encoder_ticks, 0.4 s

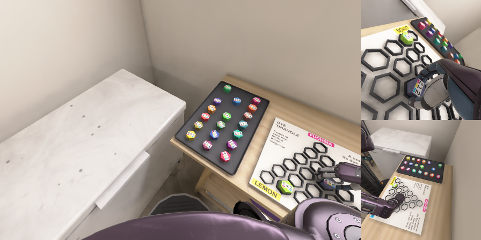R joints 71 116 -110 86 147 -59 -110, 174 -519 883, 0 0 -100, 65 76 0, 39, tips 13 13 105, 20 65 106, 5 65 105, -9 35 47, -18 35 43. Torso joints 674. Base. Camera 121 -10 1385, 57 -4 -82, -8 -100 0
2860,3368,791,3032,3722,1381,793,39,13,13,105,20,65,106,5,65,105,-9,35,47,-18,35,43,674,0,0,2048

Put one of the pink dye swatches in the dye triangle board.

2846,3385,826,3046,3711,1366,813,40,13,13,105,20,65,106,5,65,105,-8,34,54,-18,34,48,674,0,0,2048
